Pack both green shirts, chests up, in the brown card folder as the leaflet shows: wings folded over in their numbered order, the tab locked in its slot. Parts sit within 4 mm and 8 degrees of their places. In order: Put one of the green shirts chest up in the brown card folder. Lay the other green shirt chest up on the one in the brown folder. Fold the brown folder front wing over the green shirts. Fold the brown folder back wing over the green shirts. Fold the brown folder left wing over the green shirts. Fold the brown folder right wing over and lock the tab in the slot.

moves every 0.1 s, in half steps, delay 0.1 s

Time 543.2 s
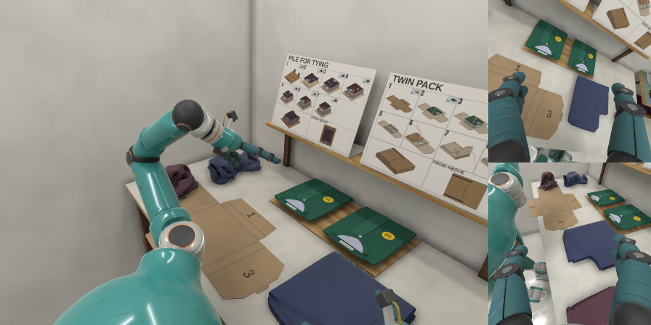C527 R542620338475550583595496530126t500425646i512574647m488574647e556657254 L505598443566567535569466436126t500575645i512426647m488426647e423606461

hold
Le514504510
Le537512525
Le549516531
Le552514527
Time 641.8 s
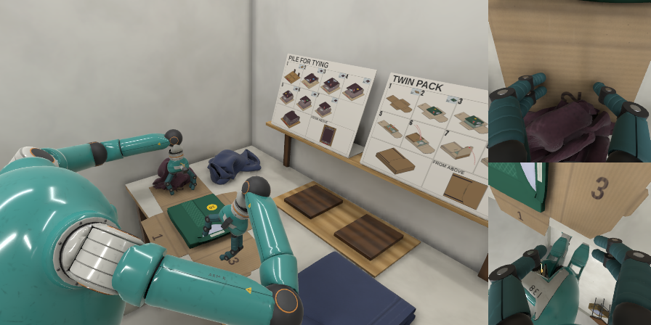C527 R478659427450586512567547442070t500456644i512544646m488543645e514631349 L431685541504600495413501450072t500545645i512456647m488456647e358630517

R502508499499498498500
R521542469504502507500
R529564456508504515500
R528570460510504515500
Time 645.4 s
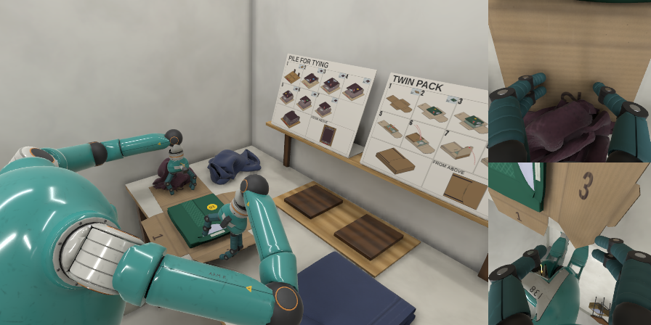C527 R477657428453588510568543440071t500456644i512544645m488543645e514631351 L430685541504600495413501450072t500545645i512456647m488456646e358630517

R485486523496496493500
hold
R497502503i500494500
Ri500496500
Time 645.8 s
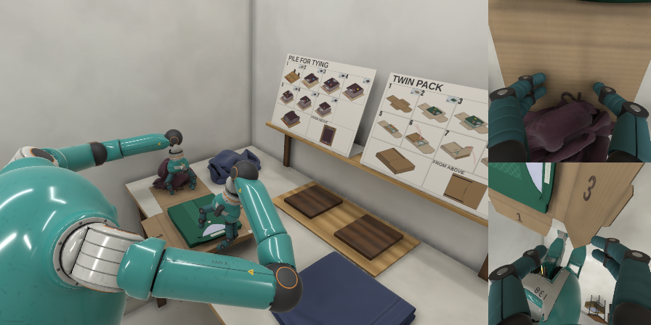C527 R475654431458590506571537441068t500456644i512539645m488543645e516628360 L431685541504600495413501450072t500545645i512456647m488456646e358630517

R500504500501500502500
R509522484503500505500i500497500
R520540466506502508500i500498501
R526552460507504512500i500499501
R526554460508502515500 Lm500501501
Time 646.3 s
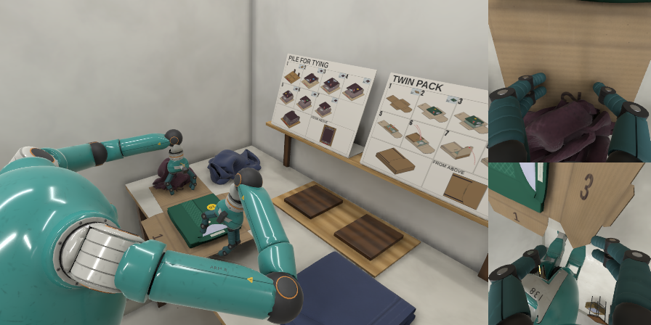C527 R477658427455589508570541441068t500456644i512540645m488543645e515630353 L431685541504600495413501450072t500545645i512456647m488456646e358630517

R524544465510502515500i500499500
R521536471510504515500i500503500
R517536478510504515500
R515538485511504513500i500504500 Lm500501500
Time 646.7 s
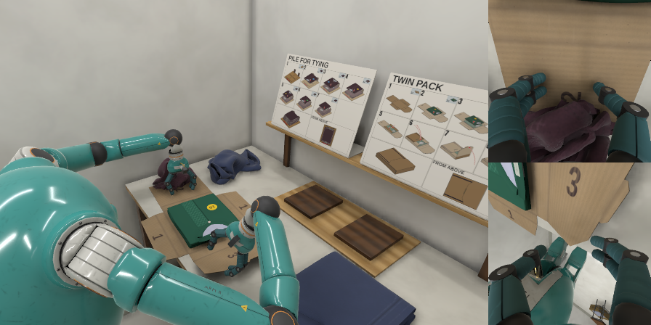C527 R482667420447584515564551443068t500456644i512539646m488543645e511634338 L431685541504600495413501450072t500545645i512456647m488456647e358630517

R508534494509504513500
R502528499505504510500
R501516502503502505500
R501506502501500502500
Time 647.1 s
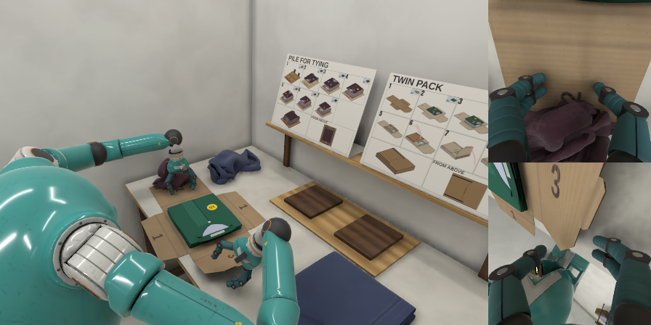C527 R484675418439576523556562445070t500456644i512543646m488543645e507638332 L431685541504600495413501450072t500545645i512456647m488456647e358630517

hold
hold
R494498513502506501500
R488494526506514500500t500503496i500496494m500496494
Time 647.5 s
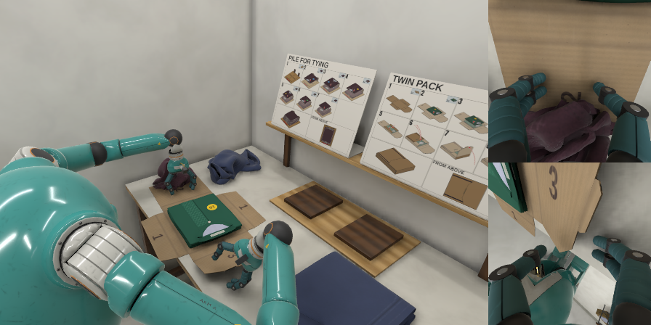C527 R484676418438575524555563445070t500456644i512543646m488543645e507639331 L431685541504600495413501450072t500545645i512456647m488456647e358630517

R489492530509520498500t500508491i500488485m500489485
R492492529512526495500t500512486m500489486
R495494524516528496500t500511489i500492491m500492491 Lm500501499
R497496518516528496500t500507498i500500502m500500502
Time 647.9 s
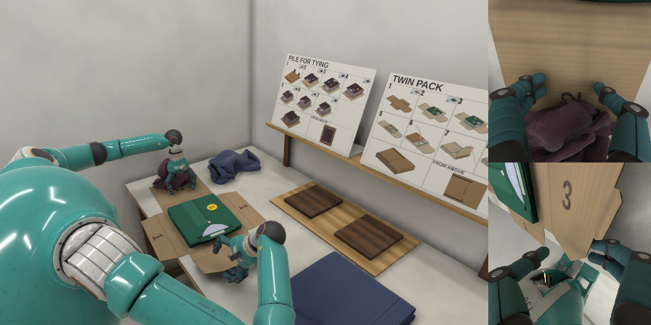C527 R482674424444574537548566442052t500464636i512532634m488532634e506640329 L431685541504600495413501450072t500545645i512456647m488456647e358630517

R498502514516528496500t500508501i500495502m500495502
R499506510516528496500t500493504i500499498m500498498 Lt500498501m500499500
R502508507516524496500t500497497m500499496
R501510504513518498500t500498496i500501497m500501497
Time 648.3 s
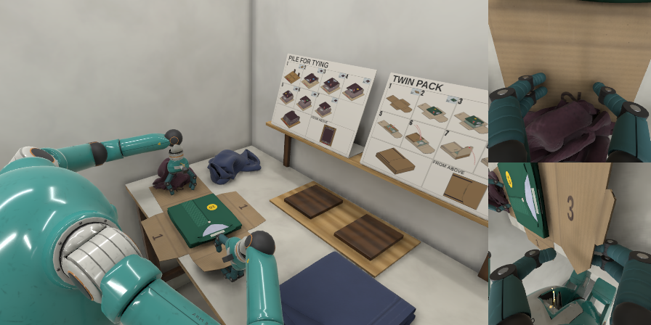C527 R482674428456570556538571441040t500472633i512529634m488529633e501642321 L431685541504600495413501450071t500545645i512456647m488457646e358630517

R501510504510512501500t500503497i500497498m500497498
R501510502t500508497i500492497m500492497
R502508499504500501500t500502499i500499500m500499500
R503506497504500501500t500499499i500503501m500503501
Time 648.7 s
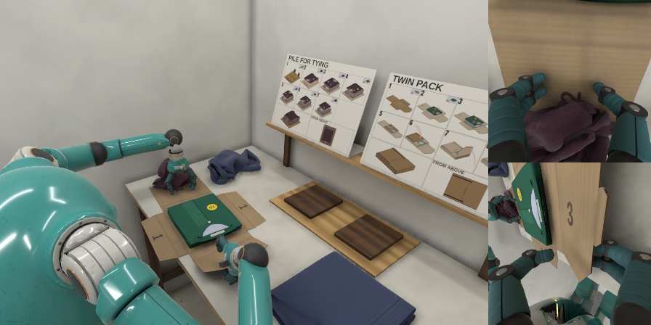C527 R482676428462566565533575443041t500470630i512528630m488528630e497644317 L431685541504600495413501450071t500545646i512456647m488456646e358630517

hold
Ri500503501
R499500502
Rt500506500i500495500m500495500
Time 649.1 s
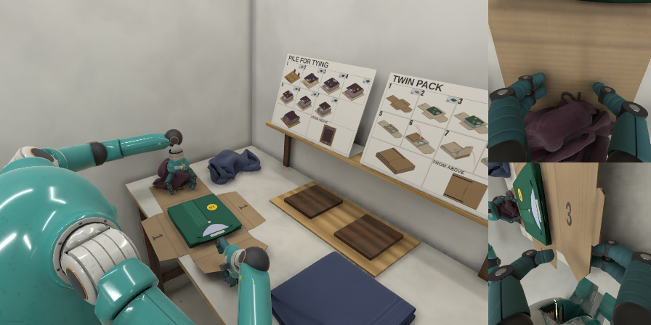C527 R483677428462564566532576444042t500470629i512529631m488529630e496644315 L431685541504600495413501450071t500545646i512456647m488456646e358630517

Rm500495500
Ri500495500
Rt500503500i500495500m500495500
Ri500495500m500495500 Lt500498500
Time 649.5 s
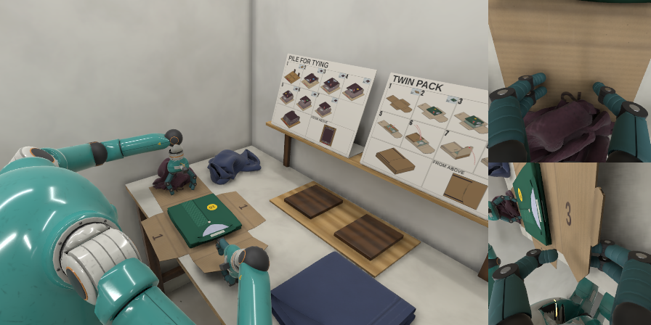C527 R483677428462564566533576444032t500476629i512524631m488524630e496644315 L431685541504600495413501450071t500545646i512456647m488456646e358630517

Ri500495500
Rt500502500i500495500m500495500
Rt500503500i500495500m500495500 Lt500499500
Rt500504500i500495500
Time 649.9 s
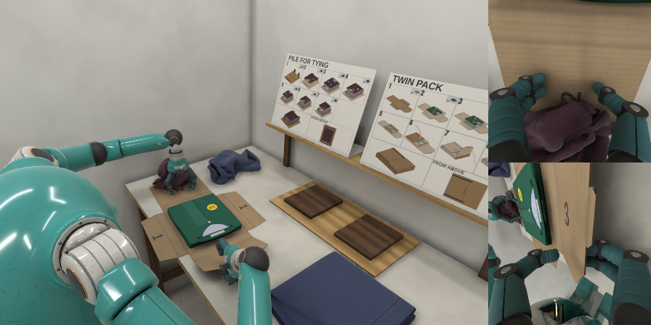C527 R483677428462564566533576444026t500477629i512520631m488520630e496644316 L431685541504600495413501450071t500545645i512456647m488456646e358630517

Rt500504500i500495500m500495500
Rt500504500i500495500m500495500 Lm500499501
Rt500504500i500495500m500495500
Rt500504500i500495500m500495500
